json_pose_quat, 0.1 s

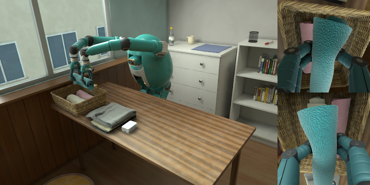R 620 -193 957, 9 0 -100, -99 -10 -9, 11, tips 0 -15 145, 12 13 146, -12 13 146. L 611 -37 957, 9 1 -100, 99 11 9, 12, tips 0 18 145, 12 -11 146, -12 -11 146. Base. Camera 1388 1433 1557, -61 -69 -40, -73 68 -6
{"right": {"position": [0.620, -0.193, 0.957], "rotation": [0.030, -0.741, 0.670, -0.032], "gripper": 0.011, "thumb": [0.000, -0.015, 0.145], "index": [0.012, 0.013, 0.146], "middle": [-0.012, 0.013, 0.146]}, "left": {"position": [0.611, -0.037, 0.957], "rotation": [0.030, 0.664, 0.746, 0.034], "gripper": 0.012, "thumb": [0.000, 0.018, 0.145], "index": [0.012, -0.011, 0.146], "middle": [-0.012, -0.011, 0.146]}, "base": [0.000, 0.000, 0.000]}

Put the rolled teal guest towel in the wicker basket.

{"right": {"position": [0.615, -0.203, 0.939], "rotation": [0.022, -0.740, 0.671, -0.026], "gripper": 0.000, "thumb": [0.000, -0.009, 0.143], "index": [0.012, 0.009, 0.145], "middle": [-0.012, 0.008, 0.145]}, "left": {"position": [0.608, -0.047, 0.940], "rotation": [0.025, 0.668, 0.743, 0.026], "gripper": 0.000, "thumb": [0.000, 0.011, 0.143], "index": [0.012, -0.006, 0.144], "middle": [-0.012, -0.005, 0.144]}}
